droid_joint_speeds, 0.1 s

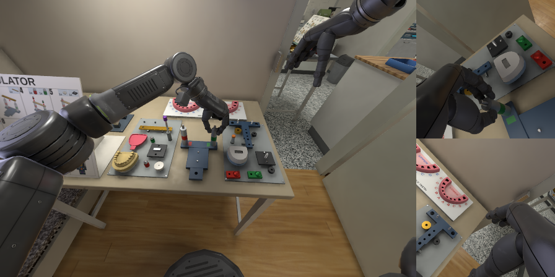R joints 136 64 -86 95 -90 92 -149, 506 -358 1107, 0 0 -100, 100 0 0, 96, tips 15 -12 123, 21 106 124, 4 106 125, -13 107 122, -28 104 102. L joints 101 4 -76 65 109 -74 -41, 517 -126 917, 1 1 -100, 21 98 1, 14, tips 16 -31 124, 25 -60 126, 6 -59 126, -10 -42 57, -21 -41 51. Torso joints 170. Base. Camera 171 -21 1250, 67 -16 -72, -20 -98 3

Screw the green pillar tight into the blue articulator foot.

[0.00, 0.00, 0.00, 0.00, 0.00, 0.00, 0.00, 0.00, 0.000, 0.000, 0.000, 0.000, 0.000, 0.000, 0.000, 0.000, 0.000, 0.000, 0.000, 0.000, 0.000, 0.000, 0.000, -0.02, -0.02, 0.03, -0.06, 0.02, -0.04, -0.10, 1.00, 0.000, 0.000, 0.000, 0.000, 0.000, 0.000, 0.000, 0.000, 0.000, 0.000, 0.000, 0.000, 0.000, 0.000, 0.000, 0.000, 0.000, 0.000, 0.00]
